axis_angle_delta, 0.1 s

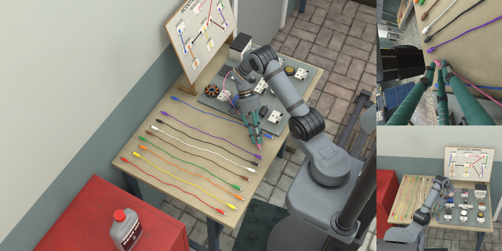R 385 -102 9, -55 47 -69, 83 43 -36, 20. Base. Camera 2 911 1653, 34 -46 -82, -85 -52 -6

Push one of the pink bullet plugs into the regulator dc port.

position: 0.1 0.1 -0.4; rotation: 0.28 -0.96 0.03 0.4; gripper: 1.1
base: 0.0 0.0 0.0
